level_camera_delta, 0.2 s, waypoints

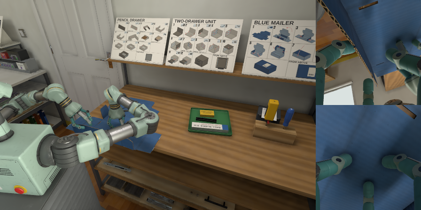R -271 722 902, 0 100 1, -38 1 -92, 51, tips 0 -36 146, 27 16 145, -28 16 145. L -432 643 842, 53 85 -8, 15 -1 99, 60, tips 0 38 146, 38 -6 147, -32 -19 146. Base. Camera 738, -2 53 84, 100 4 0

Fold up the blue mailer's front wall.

R500510498498500500507t500500501i504502502m496503502 L477502489502506497501t500501500i500495500m500500500 B500501500
